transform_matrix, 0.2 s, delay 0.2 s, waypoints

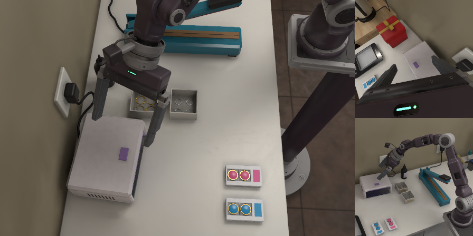R 542 339 190, 21 56 -80, 94 -35 0, 110. Camera 401 611 857, 5 -41 -91, -99 -13 1
matrix: 0.275 0.938 0.212 0.542 0.750 -0.347 0.563 0.339 0.602 0.004 -0.798 0.190; gripper: 0.110

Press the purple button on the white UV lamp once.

done
